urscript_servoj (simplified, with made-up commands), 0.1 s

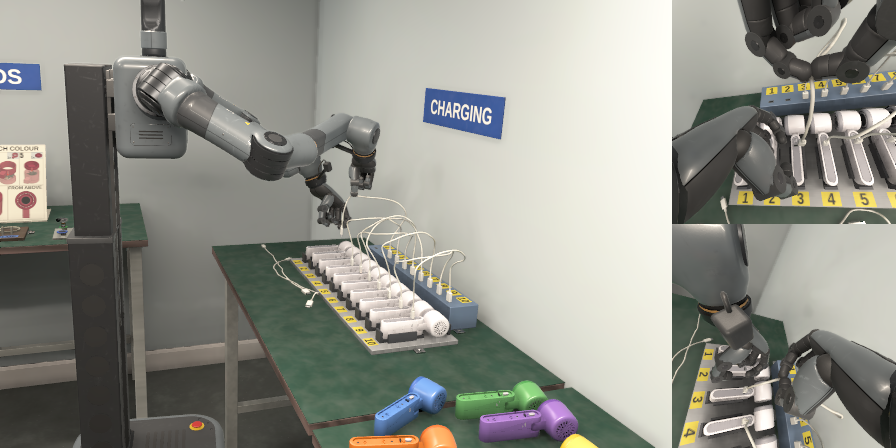R joints 50 41 -47 96 76 -66 -12, 595 -41 253, -9 1 -100, 42 91 -3, 0, tips 18 38 108, 24 50 109, 6 45 63, -14 43 56. L joints 51 39 -77 105 34 -71 120, 541 -6 149, -10 -43 -90, -84 -45 31, 16, tips 18 -24 107, 26 -69 109, 6 -44 74, -13 -40 66. Torso joints 793. Base. Camera 145 -1721 627, 22 94 -25, 97 -22 5
right: servoj([0.8655, 0.7184, -0.8137, 1.6695, 1.3255, -1.1509, -0.2122])
right: rq_move(255)
right: set_thumb([0.018, 0.038, 0.108])
right: set_index([0.024, 0.050, 0.109])
right: set_middle([0.006, 0.045, 0.063])
right: set_ring([-0.014, 0.043, 0.056])
left: servoj([0.8883, 0.6887, -1.3358, 1.8367, 0.5907, -1.2334, 2.1006])
left: rq_move(213)
left: set_thumb([0.018, -0.024, 0.107])
left: set_index([0.026, -0.069, 0.109])
left: set_middle([0.006, -0.044, 0.074])
left: set_ring([-0.013, -0.040, 0.066])
set_torso([0.793])
set_base([0.000, 0.000, 0.0000])

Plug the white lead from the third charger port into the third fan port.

right: servoj([0.8688, 0.7030, -0.8217, 1.6531, 1.3148, -1.1413, -0.2143])
right: set_thumb([0.020, 0.053, 0.099])
right: set_index([0.023, 0.035, 0.098])
right: set_ring([-0.013, 0.043, 0.056])
left: servoj([0.8888, 0.6874, -1.3363, 1.8336, 0.5909, -1.2325, 2.0998])
set_base([0.000, 0.000, -0.0002])
